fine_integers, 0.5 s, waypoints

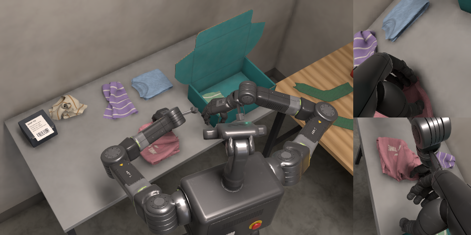R 399 -161 155, 0 0 -100, 51 86 0, 34, tips 15 22 125, 21 71 126, 4 71 125, -12 71 122, -28 73 109. L 546 -8 19, 0 0 -100, -100 -6 0, 33, tips 15 -23 124, 21 -71 125, 4 -71 125, -13 -70 122, -27 -73 109. Base. Camera -474 423 1560, 54 -26 -80, -38 -92 3
39860,-16075,15536,8271,30293,22,3386,1516,2219,12459,2085,7134,12552,402,7076,12497,-1250,7142,12159,-2770,7299,10930,54584,-822,1869,22836,-21524,44,3342,1513,-2273,12406,2050,-7105,12534,404,-7125,12494,-1256,-7040,12173,-2738,-7264,10933,0,0,0

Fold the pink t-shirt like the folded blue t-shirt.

39863,-15961,15556,8271,30293,24,3443,1516,2188,12483,2105,7222,12511,367,7188,12475,-1237,7112,12155,-2795,7287,10917,54584,-822,1269,22839,-21525,48,2272,1565,-2845,12398,2047,-6554,12534,404,-6825,12494,-1255,-6223,12173,-2755,-6442,10937,3,-11,-2
